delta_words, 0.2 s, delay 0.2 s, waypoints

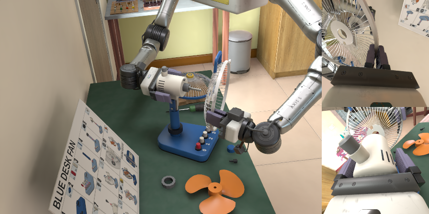R -7 574 985, 90 7 -44, -43 34 -83, 94. L 103 578 801, -79 -7 61, -61 -2 -79, 9. Base. Camera 812, -5 55 83, 100 9 0

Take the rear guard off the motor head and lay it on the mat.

R left 37 up 2 away 18 tipaway 0 L right 0 tipaway 0 close 8 B500500500
